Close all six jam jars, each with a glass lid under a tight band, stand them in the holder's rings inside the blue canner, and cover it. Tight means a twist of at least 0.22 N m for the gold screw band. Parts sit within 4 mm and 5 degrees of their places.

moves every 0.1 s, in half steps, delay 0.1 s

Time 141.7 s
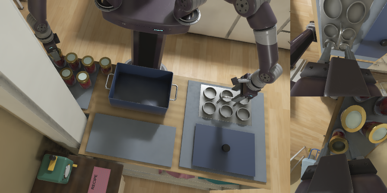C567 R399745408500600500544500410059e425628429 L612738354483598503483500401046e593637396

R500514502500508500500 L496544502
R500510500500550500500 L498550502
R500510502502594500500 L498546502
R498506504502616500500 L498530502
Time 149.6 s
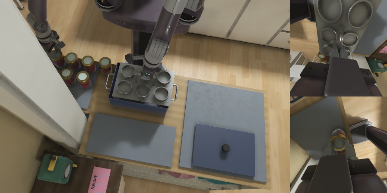C567 R399744408500600500545500589039e426628429 L507721368483599503483500401009e540618411

R502524502500620500500
R502526502500622500500
R502526502500620500500
R502526502500614500500
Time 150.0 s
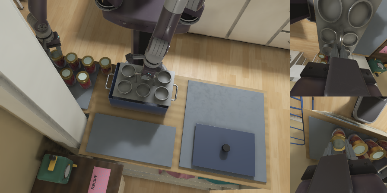C567 R399745408500600500598500521039e425628429 L508721368483599503483500401009e540618411

R502526502500586500500
R502526502500556500500
R502526502500542498500
R502526502500540498500
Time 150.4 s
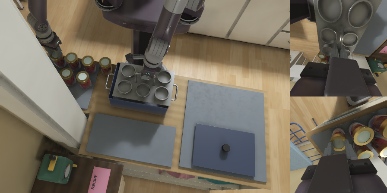C567 R399745408500600500593500464039e425628429 L508721368483599503483500401009e540618411

R502526502500540500500
R504526504500538500500
R502526504500528498500
R500526502502518498500
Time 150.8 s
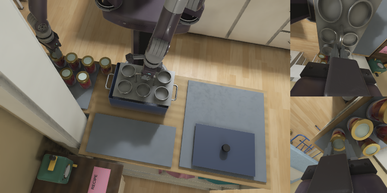C567 R399745408499600499581500441039e425628429 L508721368483599503483500401009e540618411

R502526502
hold
hold
R502510504 L488498501
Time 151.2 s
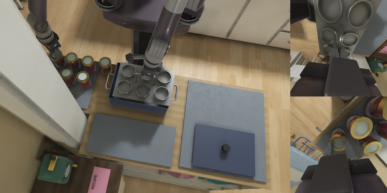C567 R399745408500600500578500438039e425628429 L508721368483599503483500401009e540618411

R502494504500498500503 L482502504
R500484502500466500500 L486502505
R502478502500430500500 L498502504
R506482504500408500503 L506504504
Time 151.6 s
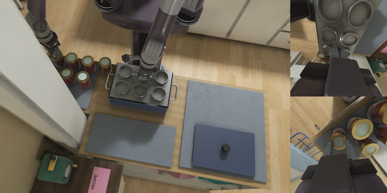C567 R399743407500600500588500452042e427627430 L504722368483599503483500401009e539618411

R504488502500396500506 L506510504
R502494500500394500500 L504514502
R500496500500390500503 L502514500
R502496500500390500500
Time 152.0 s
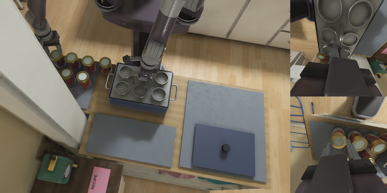C567 R399741408500600500596500528051e428625431 L505725368483599503483500401009e538619409

R502496502500392498503
R504496502500392498500
R504496502500392500503
R502498502500392500500
